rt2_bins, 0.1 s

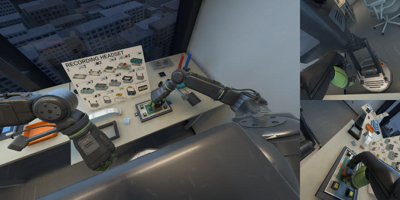R 372 -177 48, 0 0 -100, -3 100 0, 26, tips 16 26 124, 24 67 125, 6 67 125, -10 42 57, -22 41 52. L 168 111 212, 0 0 -100, 95 33 0, 14, tips 15 -26 124, 15 -67 125, 6 -44 74, -10 -40 66, -22 -39 59. Base. Head -20 58. Camera 87 -24 622, 50 -18 -85, -34 -94 0

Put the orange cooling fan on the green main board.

0 128 128 126 128 128 128 224 127 128 128 128 128 128 128 128 128 128 128 128 128 128 128 128 128 128 128 128 128 217 128 128 128 128 128 128 128 128 128 128 128 128 128 128 128 128 128 128 128 128
